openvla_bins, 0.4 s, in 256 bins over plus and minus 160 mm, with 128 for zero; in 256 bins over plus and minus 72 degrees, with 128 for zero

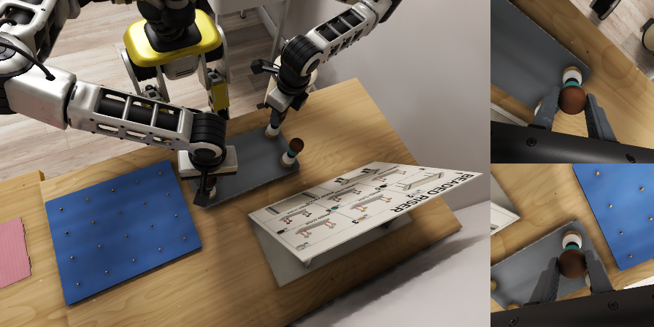R -85 37 660, -11 40 91, -98 10 -16, 35. L 88 -126 752, -10 40 91, 63 -69 37, 35. Base. Camera 740, 11 -40 -91

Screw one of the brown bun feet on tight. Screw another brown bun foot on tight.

128 129 128 119 163 208 59 128 128 128 119 163 208 59 128 128 128
